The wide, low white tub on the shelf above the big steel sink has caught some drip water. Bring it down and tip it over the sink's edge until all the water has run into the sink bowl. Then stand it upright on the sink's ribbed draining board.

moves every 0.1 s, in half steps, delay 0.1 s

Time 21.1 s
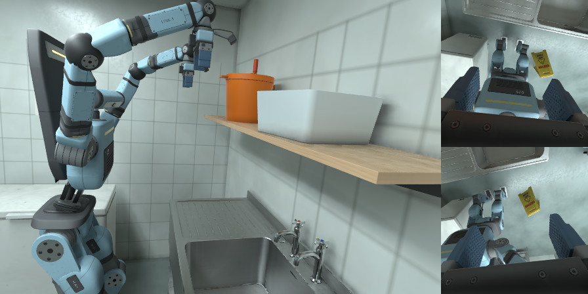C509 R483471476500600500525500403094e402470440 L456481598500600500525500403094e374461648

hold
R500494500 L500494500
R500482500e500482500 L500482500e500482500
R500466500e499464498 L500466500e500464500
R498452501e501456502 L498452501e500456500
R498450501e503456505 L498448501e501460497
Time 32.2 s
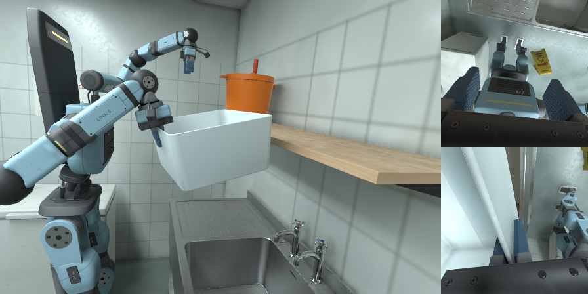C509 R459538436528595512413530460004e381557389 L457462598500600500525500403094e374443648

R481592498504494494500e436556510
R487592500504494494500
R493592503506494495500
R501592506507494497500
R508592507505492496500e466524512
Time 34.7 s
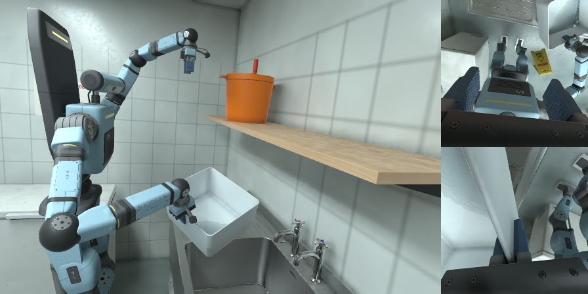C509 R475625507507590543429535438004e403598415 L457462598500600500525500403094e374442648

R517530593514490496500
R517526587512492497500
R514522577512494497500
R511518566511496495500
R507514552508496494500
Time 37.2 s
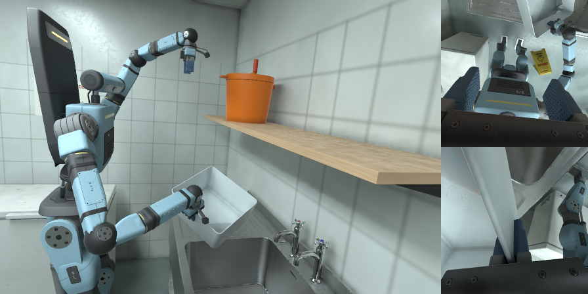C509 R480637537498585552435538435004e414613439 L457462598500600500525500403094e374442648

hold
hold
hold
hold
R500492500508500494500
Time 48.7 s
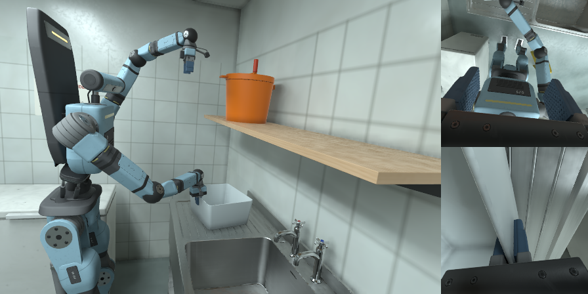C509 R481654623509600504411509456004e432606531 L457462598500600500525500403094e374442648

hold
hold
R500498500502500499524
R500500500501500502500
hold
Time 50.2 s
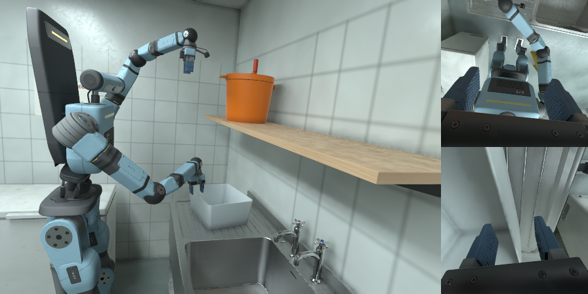C509 R475631619509600505411510456055e435606526 L456462598500600500525500403094e374442648

R451450476
R465466481
R480482490
R492494497
hold
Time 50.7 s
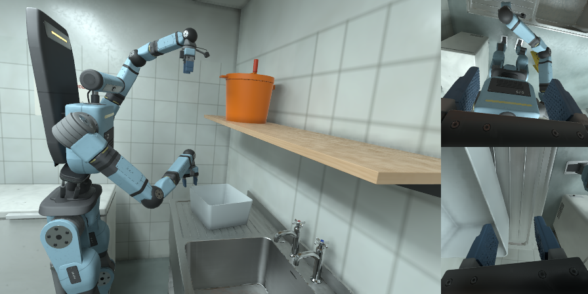C509 R466623615508600505411510456055e434609523 L456462598500600500525500403094e374442648

hold
hold
hold
hold
hold
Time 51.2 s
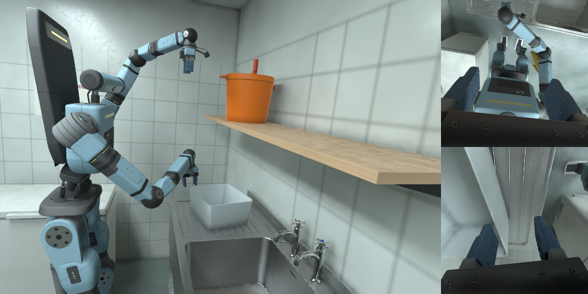C509 R466623615508600505411509456055e434609523 L456462598500600500525500403094e374442648

hold
hold
hold
hold
hold
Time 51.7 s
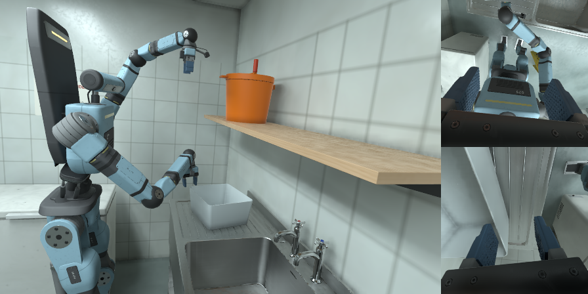C509 R466623615508600505411509456055e434609523 L456462598500600500525500403094e374442648

hold
hold
hold
hold
hold
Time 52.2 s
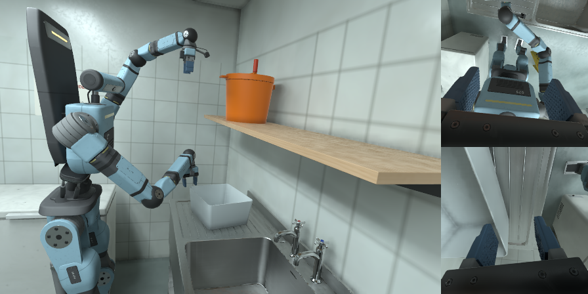C509 R466623615508600505411509456055e434609523 L456462598500600500525500403094e374442648

done
